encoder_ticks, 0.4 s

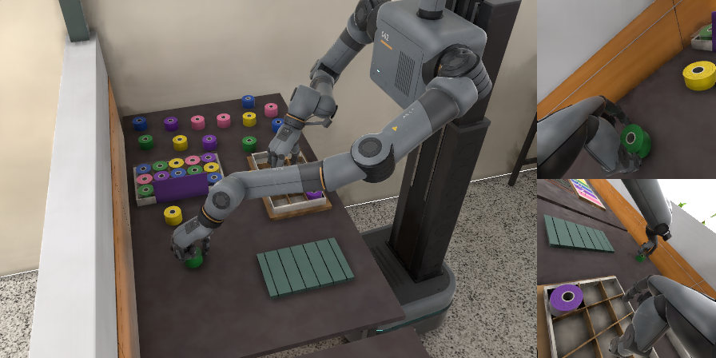R joints 14 33 -51 127 10 -76 37, 444 -22 74, 0 0 -100, 88 48 0, 41, tips 17 7 123, 27 85 125, 6 44 74, -13 40 66. L joints 61 26 -65 46 49 -42 37, 779 167 36, -1 0 -100, -100 7 1, 28, tips 16 -14 124, 26 -74 125, 6 -44 74, -13 -41 66. Torso joints 659. Base. Camera 865 1023 997, -25 -72 -65, -94 34 -1
2202,2422,1466,3492,2157,1185,2469,41,17,7,123,27,85,125,6,44,74,-13,40,66,2736,2348,1310,2567,2604,1566,2473,28,16,-14,124,26,-74,125,6,-44,74,-13,-41,66,659,0,0,2048

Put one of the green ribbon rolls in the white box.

2173,2449,1609,3429,2146,1169,2563,41,17,7,123,27,85,125,6,44,75,-13,40,66,2713,2468,1312,2805,2580,1493,2527,12,17,-26,123,25,-63,123,6,-44,70,-13,-41,62,659,0,0,2048
